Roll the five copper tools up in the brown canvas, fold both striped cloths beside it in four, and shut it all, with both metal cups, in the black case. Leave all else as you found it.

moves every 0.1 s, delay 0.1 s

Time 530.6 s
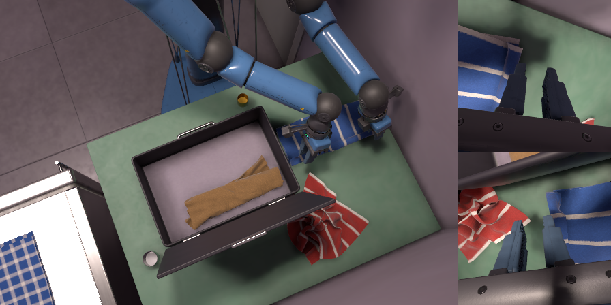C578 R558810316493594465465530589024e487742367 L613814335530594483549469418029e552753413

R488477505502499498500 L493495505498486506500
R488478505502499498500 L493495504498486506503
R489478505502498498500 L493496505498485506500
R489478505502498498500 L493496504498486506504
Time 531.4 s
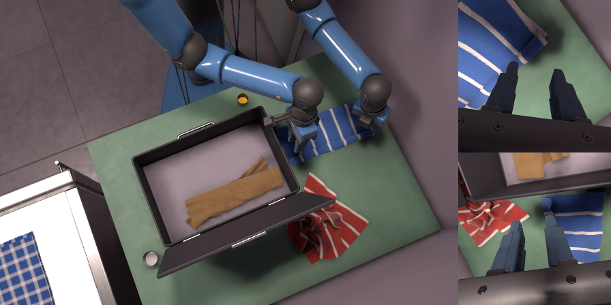C578 R546790320502596471463528589028e472749371 L606811339521597488583476450040e551753414

R452494488 L489505500500489503500
R452494488 L488505500500489503500
R452494488 L489505500500489503500
R452494487499500500500 L489505501500489503505
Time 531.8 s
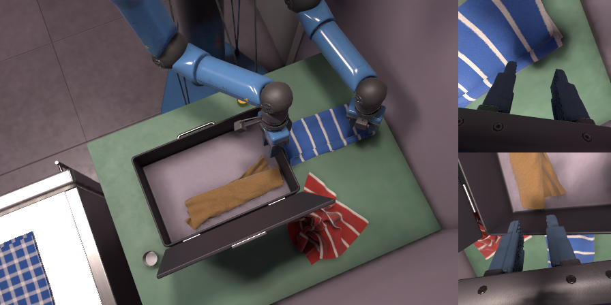C578 R525787315503596471463528589031e458753375 L601813339518598491592480466044e551753414

R453494487 L490505501499490503500
R453494488 L489505501499490503500
R452494488 L489505500500489503500
R452493487 L489505500500489503505
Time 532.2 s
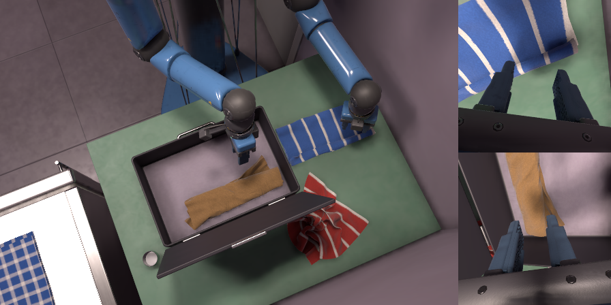C578 R503785309503595470463529588031e447754382 L596815340515599493597484481049e550753414

R452493487 L489504500500489503500
R452494487 L489505500500489503500
R452494488499500500500 L489505500499489503500
R452494488 L489505500499489503504
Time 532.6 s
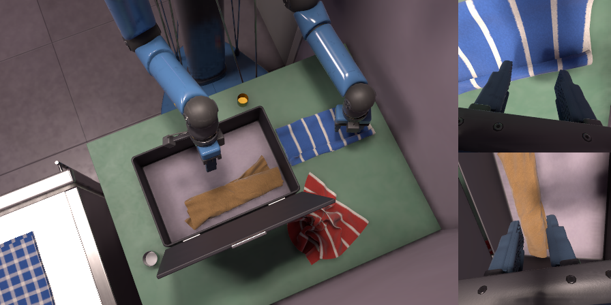C578 R482782304504595470463529588031e443754387 L592818340511599495599488499054e550753414

R452494487499501501500 L489505500500490503500
R453494487 L489505500500490503503
R453494487499500501500 L489504500500489503500
R452494486 L489505500500489504500
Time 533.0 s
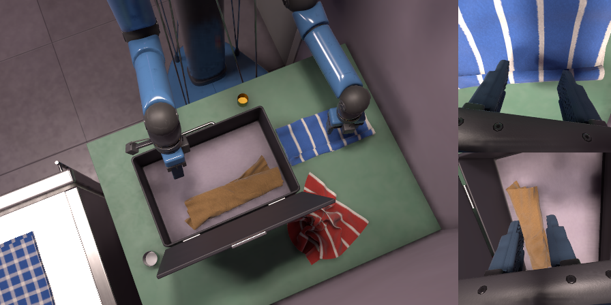C578 R461779299504595469463530588031e444754389 L587820340508600496599493515061e549753414

R452493487 L489505500499489504500
R452493487 L489504500499489503504
R452494487 L488505501500489503500
R456494488499501500500 L490505501500490503500
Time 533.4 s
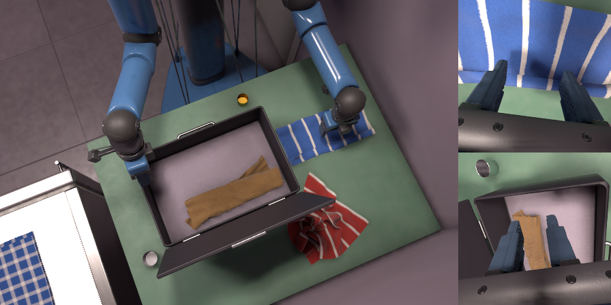C578 R439776293504595468463531588031e444754383 L582822340503600496595498532065e549754415

R474497493 L494502500
R492499497 L498500500
L500500500500500500500
hold
